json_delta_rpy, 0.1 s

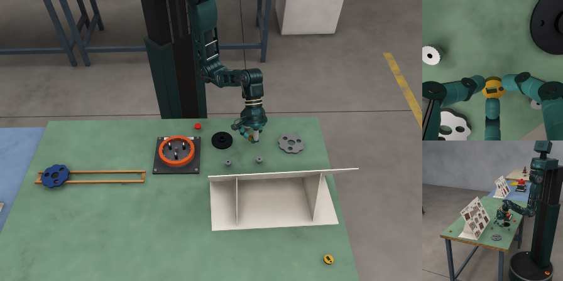R 401 -69 854, 0 0 -100, -81 58 0, 23, tips 0 -19 152, 18 10 152, -17 10 152. Base. Camera 924 -741 1859, -48 42 -77, 69 72 -4

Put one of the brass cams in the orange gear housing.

{"arm": {"position": {"x": -5.3, "y": -10.6, "z": 10.4}, "rotation": {"roll": 0.0, "pitch": -0.2, "yaw": -5.6}, "grip": 0.05}}
